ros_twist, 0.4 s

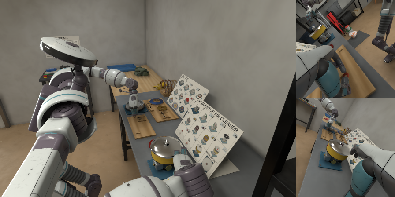R 448 -492 181, 11 23 -97, 45 86 25, 119, tips 21 -39 134, 30 155 135, 6 155 137. L 478 248 50, 8 -4 -100, 17 98 -3, 4, tips 24 -40 133, 27 -74 135, 9 -55 81. Base. Camera 166 -925 774, 31 85 -43, 94 -35 -1

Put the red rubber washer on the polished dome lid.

right_twist: {linear: {x: 0.000, y: 0.000, z: 0.000}, angular: {x: 0.00, y: 0.00, z: 0.00}}
right_gripper: {position: 0.119}
right_thumb: {thumb_x: 0.000, thumb_y: 0.000, thumb_z: 0.000}
right_index: {index_x: 0.000, index_y: 0.000, index_z: 0.000}
right_middle: {middle_x: 0.000, middle_y: 0.000, middle_z: 0.000}
left_twist: {linear: {x: 0.001, y: -0.067, z: 0.086}, angular: {x: 0.00, y: 0.00, z: 0.10}}
left_gripper: {position: 0.000}
left_thumb: {thumb_x: 0.000, thumb_y: 0.000, thumb_z: 0.000}
left_index: {index_x: 0.000, index_y: 0.000, index_z: 0.000}
left_middle: {middle_x: 0.000, middle_y: 0.000, middle_z: 0.000}
cmd_vel: {linear: {x: 0.000, y: 0.000}, angular: {z: 0.000}}
